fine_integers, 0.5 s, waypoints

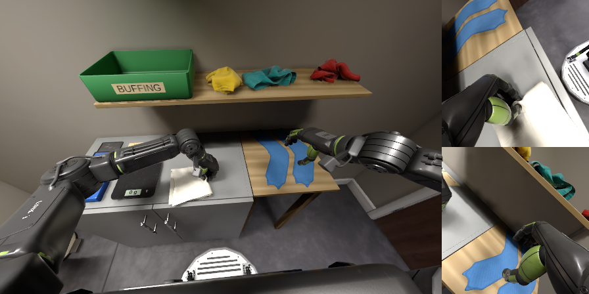R 398 -282 999, 25 8 -97, 93 26 26, 60, tips 14 10 124, 21 84 126, 4 84 125, -13 85 122, -28 86 109. L 424 36 829, -6 34 -94, -19 92 34, 1, tips 16 -46 121, 22 -62 125, 4 -61 124, -12 -56 122, -28 -58 110. Base. Camera 101 -8 1382, 67 -5 -74, -8 -100 0
39847,-28192,99881,17926,23724,3217,5951,1441,971,12423,2082,8433,12551,370,8412,12544,-1265,8480,12164,-2789,8638,10874,42390,3626,82928,3043,-30570,-5446,66,1649,-4560,12137,2212,-6169,12547,408,-6083,12440,-1245,-5605,12156,-2806,-5808,10951,0,0,0

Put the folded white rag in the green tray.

39816,-28124,99914,17925,23722,3217,5962,1453,945,12422,2077,8471,12551,376,8394,12546,-1259,8533,12162,-2782,8658,10869,39763,13419,99327,6546,-30730,1,0,1948,-6902,10892,1974,-4262,11802,441,-5279,12106,-1240,-5656,12109,-2801,-5803,10952,-1,5,-1
